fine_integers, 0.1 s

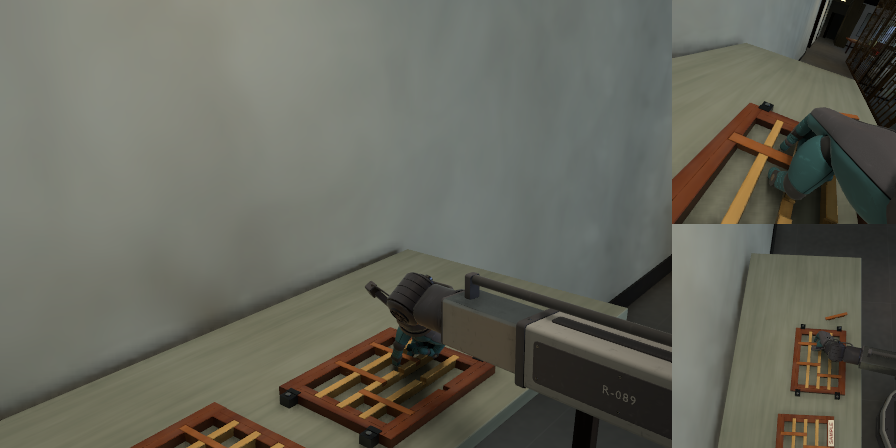R 748 -191 19, 40 3 -92, 3 -100 -2, 12, tips 15 25 122, 15 70 123, 7 34 80, -8 30 73, -18 31 65. Base. Camera -45 826 687, 66 -69 -30, -72 -69 0
74841,-19061,1853,-30541,-343,-6301,1209,1524,2518,12188,1518,7027,12290,677,3428,7966,-794,2981,7288,-1763,3105,6459,0,0,0

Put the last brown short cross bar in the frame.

74885,-19078,2266,-30541,-343,-6301,1306,1535,2503,12241,1518,7150,12348,677,3528,8566,-894,3081,7588,-1763,3205,6659,17,7,0
